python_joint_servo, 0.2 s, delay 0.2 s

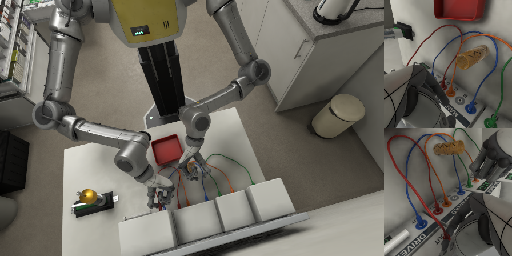R joints 50 38 -59 96 37 -58 -46, 756 -129 1022, 72 -30 -63, 0 90 -43, 0, tips 18 39 122, 19 61 123, 7 47 70, -11 45 62. L joints 45 28 -60 104 19 -68 -43, 696 42 1019, 80 29 -53, 0 87 48, 9, tips 17 -33 122, 18 -70 124, 7 -47 80, -11 -43 71. Torso joints 874. Base. Camera 870 1 1811, -44 7 -90, 25 97 -5
right.servo_j([0.881, 0.661, -1.023, 1.681, 0.645, -1.007, -0.808])
right.gripper.move(0.000)
right.move_thumb(0.018, 0.039, 0.122)
right.move_index(0.019, 0.061, 0.123)
right.move_middle(0.007, 0.047, 0.070)
right.move_ring(-0.011, 0.045, 0.062)
left.servo_j([0.785, 0.490, -1.039, 1.807, 0.331, -1.183, -0.750])
left.gripper.move(0.009)
left.move_thumb(0.017, -0.033, 0.122)
left.move_index(0.018, -0.070, 0.124)
left.move_middle(0.007, -0.047, 0.080)
left.move_ring(-0.011, -0.043, 0.071)
torso.move(0.874)
base.move(0.000, 0.000, 0.000)

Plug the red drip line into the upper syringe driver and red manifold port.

right.servo_j([0.900, 0.641, -1.019, 1.643, 0.668, -1.025, -0.795])
right.move_thumb(0.022, 0.072, 0.104)
right.move_index(0.026, 0.031, 0.101)
right.move_middle(0.007, 0.048, 0.068)
right.move_ring(-0.011, 0.047, 0.060)
left.servo_j([0.786, 0.490, -1.039, 1.802, 0.333, -1.179, -0.752])
left.move_index(0.018, -0.069, 0.124)
